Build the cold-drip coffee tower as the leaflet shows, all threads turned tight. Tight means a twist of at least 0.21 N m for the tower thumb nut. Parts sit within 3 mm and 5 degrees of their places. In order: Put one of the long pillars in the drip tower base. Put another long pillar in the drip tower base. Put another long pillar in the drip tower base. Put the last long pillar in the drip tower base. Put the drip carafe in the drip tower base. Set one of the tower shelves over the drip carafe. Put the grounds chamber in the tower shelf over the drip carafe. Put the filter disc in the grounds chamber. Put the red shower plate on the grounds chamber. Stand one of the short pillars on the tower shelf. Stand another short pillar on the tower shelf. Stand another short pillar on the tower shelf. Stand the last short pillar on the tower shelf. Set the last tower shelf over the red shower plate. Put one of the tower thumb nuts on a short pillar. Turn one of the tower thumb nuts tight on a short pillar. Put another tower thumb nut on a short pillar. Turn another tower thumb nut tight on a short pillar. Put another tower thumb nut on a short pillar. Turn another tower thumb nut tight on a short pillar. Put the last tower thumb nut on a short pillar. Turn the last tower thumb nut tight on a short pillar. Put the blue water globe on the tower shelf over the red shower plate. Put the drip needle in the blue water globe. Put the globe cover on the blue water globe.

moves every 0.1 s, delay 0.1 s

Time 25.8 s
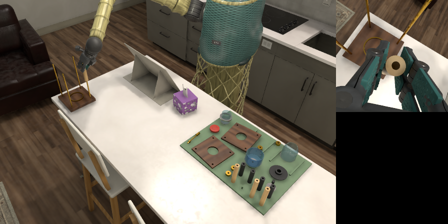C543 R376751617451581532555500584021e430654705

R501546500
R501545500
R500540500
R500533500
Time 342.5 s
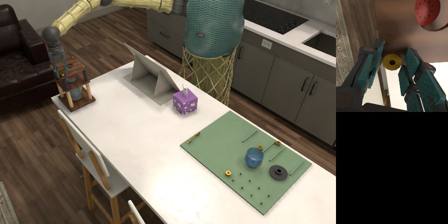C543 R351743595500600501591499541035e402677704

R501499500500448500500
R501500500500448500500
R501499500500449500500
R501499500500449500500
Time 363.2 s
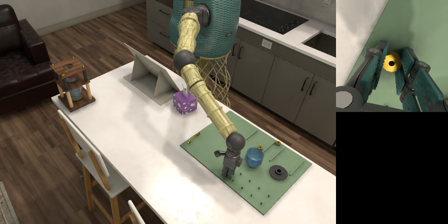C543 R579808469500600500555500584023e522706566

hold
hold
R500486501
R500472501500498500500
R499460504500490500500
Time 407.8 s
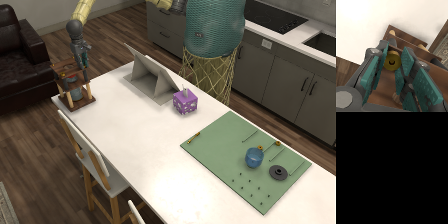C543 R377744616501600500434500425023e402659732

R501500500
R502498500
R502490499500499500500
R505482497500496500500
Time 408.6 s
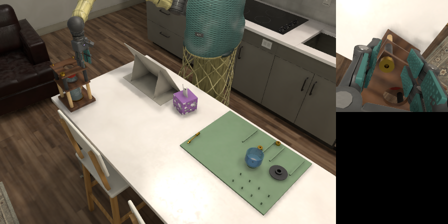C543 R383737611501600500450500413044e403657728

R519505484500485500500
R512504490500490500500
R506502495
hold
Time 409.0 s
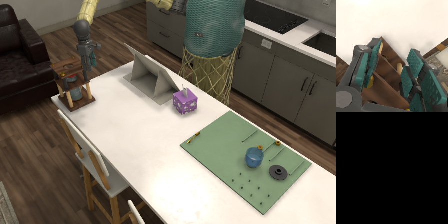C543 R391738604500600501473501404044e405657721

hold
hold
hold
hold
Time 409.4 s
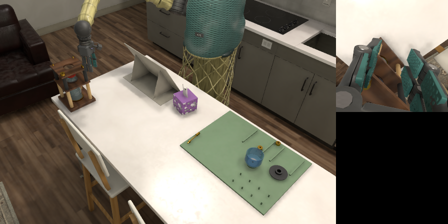C543 R392738603500600500473501404044e405657721

hold
hold
B500500503
R500500500 B500500511
B500500523
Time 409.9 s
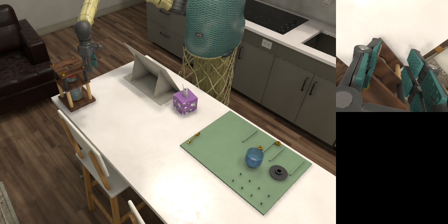C543 R392738602500600500474500403044e405657720

R502500498500499500500 B500500535
R503499497 B500500545
R503499498 B500500554
B500500563
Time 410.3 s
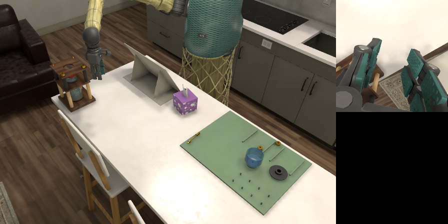C543 R410738581501600500486500401044e408657703

R502500499 B500500569
B500500573
B500500575
B500500576
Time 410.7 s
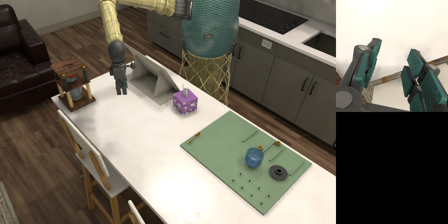C543 R448739548500600501508500400044e419657668

B500500574
B500500570
R501499501 B500500565
B500500558
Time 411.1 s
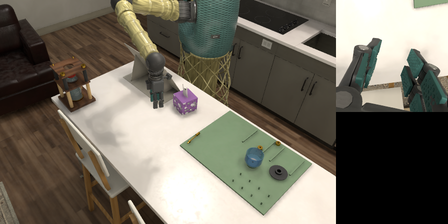C543 R494739524500600501530501405044e440657634

B500500548
R499499501 B500500538
B500500527
R498499501 B500500515
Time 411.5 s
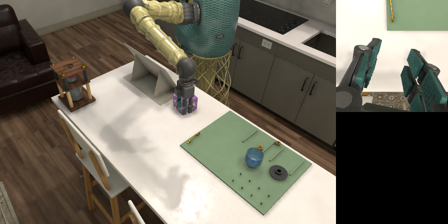C543 R525739514500600501543501410044e458657614

R497499502
hold
R500500501
hold
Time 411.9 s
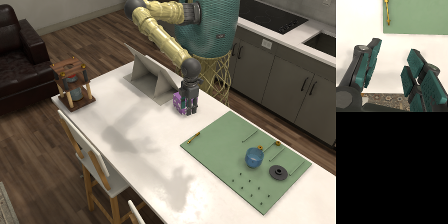C543 R527738514500600500544500410044e460657611

hold
hold
hold
R511505501500492500500
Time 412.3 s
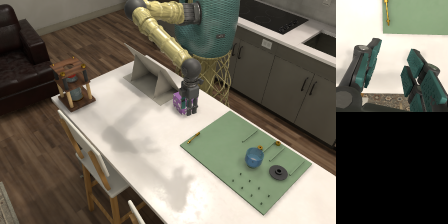C543 R528739514500600500544500410044e460657611

R525512500500482500500
R539519499500473500500
R550523499499465500500
R554527500499461500500
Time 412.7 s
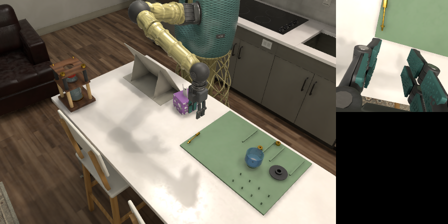C543 R540745514500600501570500429044e465659607

R554527500499460500500
R554527500500460500500
R554527500500460500500
R555528500499460499500
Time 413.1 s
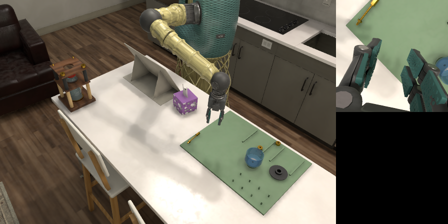C543 R564757514499600501598501483044e480665597

R554527500499460499500
R554527500499460500500
R554527499499460500500
R554528500500461499500
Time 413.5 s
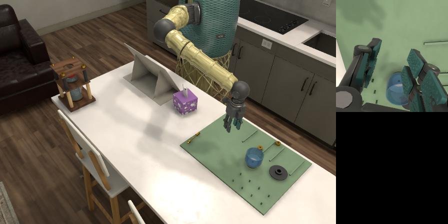C543 R588770513499600500590501543044e497674588

R554527500500461499500
R554527499499463499500
R553527499499467500500
R548524500499475500500
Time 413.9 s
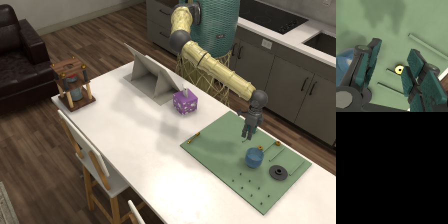C543 R612782513500600501552499585044e517686582

R542521500499484499500
R530514499499492499500
R519509499499496500500
R509504500
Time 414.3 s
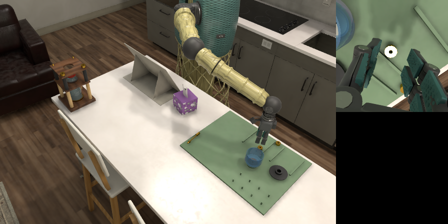C543 R628790513500600501532499595044e534695580

hold
hold
hold
R500506499
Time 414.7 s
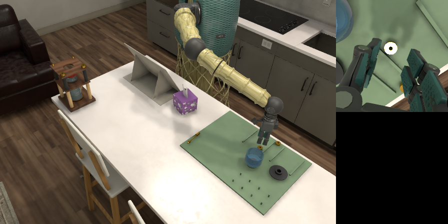C543 R629791513500600500531500595044e537696580

R500513499
R500520499
R500524499
R500524500
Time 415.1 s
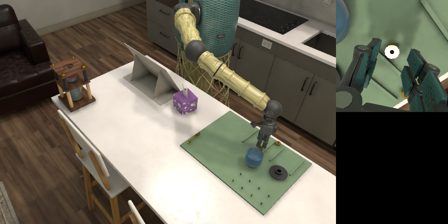C543 R629798512500600500531500595044e538699580

R500520500
R501514500
R501510501
R500505501
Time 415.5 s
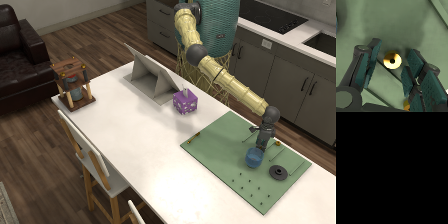C543 R630806512500600500532500595044e539705580

hold
hold
R500501500500500500460
R500501500500500500460
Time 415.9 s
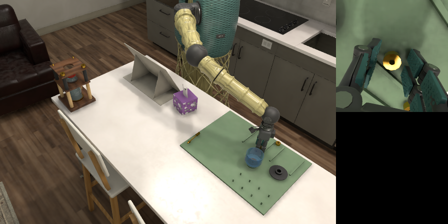C543 R629807512500600500531500595044e539706580

R500501500500500500460
R500501501500500500469
hold
R500501501501500500500
hold
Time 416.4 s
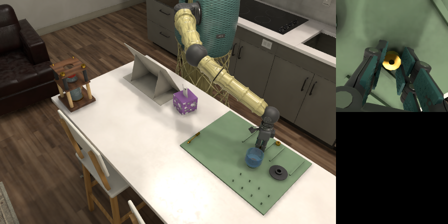C543 R629807512500600499532501595025e539705580

hold
R501488501
R499474501500499500500
R489462500500494500500
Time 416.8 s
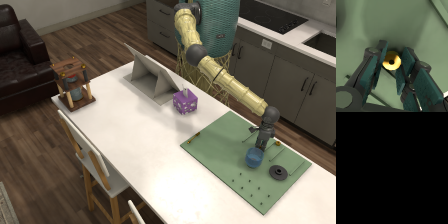C543 R629805512500600500532500595025e539705580

R477460500501487500500
R462462497501478500500
R449467497500470500500
R444468497500467500500
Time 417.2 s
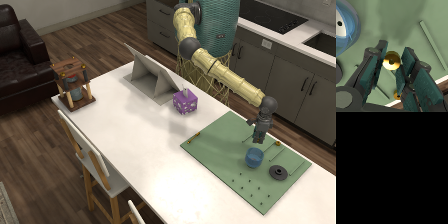C543 R620788512500600500512500599025e527694580

R444467498501467500500
R445468498501467501500
R445469497501467501500
R444468497501467500500
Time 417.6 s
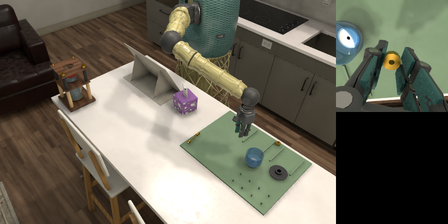C543 R595774511501600499463501593025e503687584

R444468497501467500500
R444468498500466500500
R445468498500466500500
R445468497500467501500
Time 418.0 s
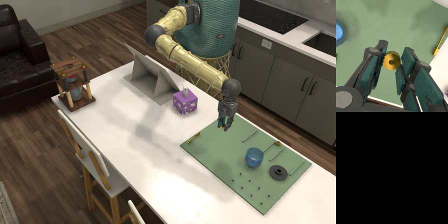C543 R571760509501600500422501563025e483683591

R445468497500467501500
R444469497501469500500
R445468497501472500500
R450471498500479501500
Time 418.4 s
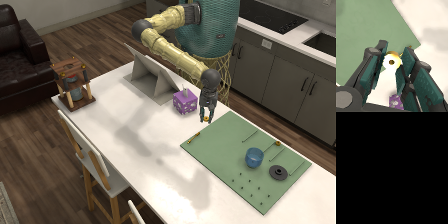C543 R546746508501600500402501518025e467680599

R457474498500486501500
R468481499500492501500
R480487499
R491494499500499500500
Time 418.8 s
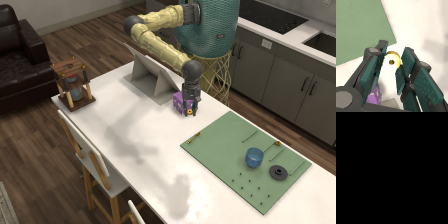C543 R527735507501600501400501494025e457678605

R498498500
hold
hold
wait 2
R502499501
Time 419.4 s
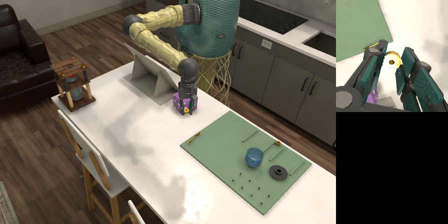C543 R524734507501600501400501493025e456677606

hold
hold
hold
B500500498
B500500491
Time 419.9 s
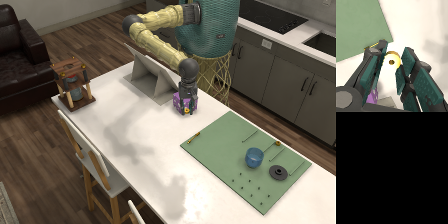C543 R525734507501600501400501493025e456677606

B500500480
R499499501 B500500469
R498499502 B500500459
B500500451
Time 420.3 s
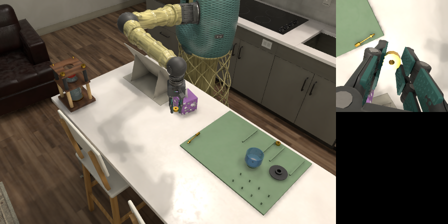C543 R508734511500600501400500501025e449677613

R499499501 B500500443
B500500436
B500500430
R500499502 B500500426
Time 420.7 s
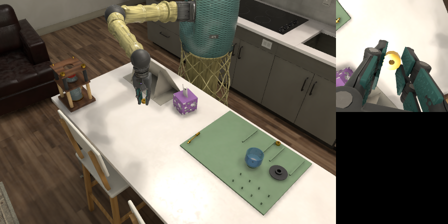C543 R467734528501600501402501519025e428677638

B500500423
B500500422
B500500423
B500500424
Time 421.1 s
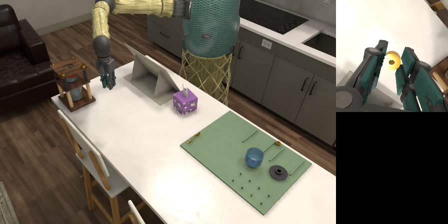C543 R420734561501600500409501542025e409678676

B500500427
B500500432
B500500438
B500500445
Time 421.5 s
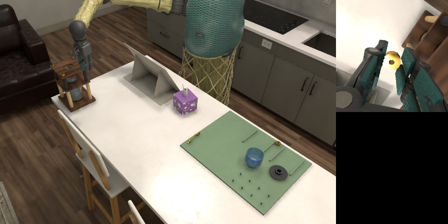C543 R385734600501600500420501560025e399678715

R502499498 B500500453
B500500463
R502499498 B500500473
R502499498501500501500 B500500483
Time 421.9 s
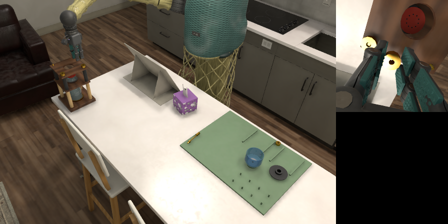C543 R368734627501600500429501570025e397678742

R502499497 B500500493
hold
hold
hold
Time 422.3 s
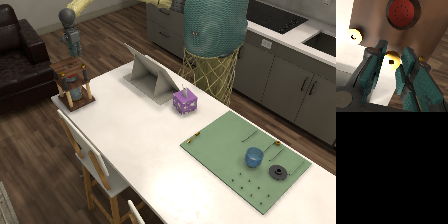C543 R366734630500600501430500572025e397677747

R501499501
hold
hold
R494501507
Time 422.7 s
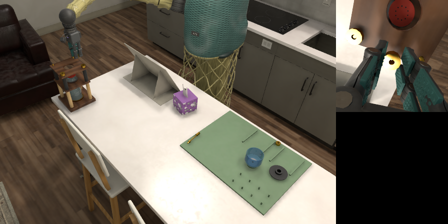C543 R366734630500600500430500572025e397677747

R486504515
R479506521
R477507523
R483508517
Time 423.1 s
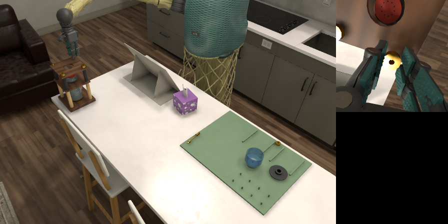C543 R359736637501600500430500572025e397679751

R490507510
R497504504
hold
hold
